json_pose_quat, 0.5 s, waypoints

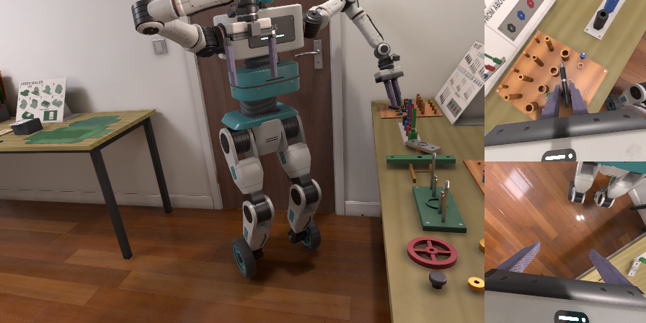R 388 -209 1076, 0 0 -100, 0 100 0, 128. L 184 612 778, 41 -2 -91, -3 -100 1, 23. Base. Camera 1389 -687 1264, -86 34 -39, 42 90 -13
{"right": {"position": [0.388, -0.209, 1.076], "rotation": [0.000, 0.000, -1.000, 0.000], "gripper": 0.128}, "left": {"position": [0.184, 0.612, 0.778], "rotation": [0.007, 0.978, -0.015, 0.207], "gripper": 0.023}, "base": [0.000, 0.000, 0.000]}

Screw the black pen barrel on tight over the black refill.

{"left": {"position": [0.183, 0.613, 0.763]}, "base": [0.000, 0.000, -0.001]}
